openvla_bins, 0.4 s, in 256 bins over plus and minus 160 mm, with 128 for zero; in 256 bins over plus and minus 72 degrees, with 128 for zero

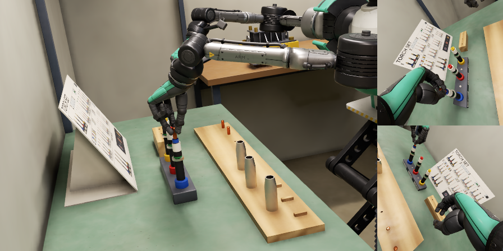R 4 -140 1447, 12 94 33, -74 31 -60, 17, tips 15 31 124, 24 63 126, 6 63 125, -10 40 66, -21 39 59. L -32 7 1077, 12 94 31, 73 13 -67, 0, tips 17 -42 124, 24 -54 125, 5 -54 125, -10 -42 56, -22 -42 51. Base. Camera 519, -12 -94 -32

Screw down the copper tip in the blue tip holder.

128 128 128 128 128 128 45 128 128 128 128 128 128 128 128 128 128 128 128 128 128 128 127 129 127 134 173 143 0 128 130 128 129 126 128 128 127 128 128 128 129 128 128 128 128 128 128
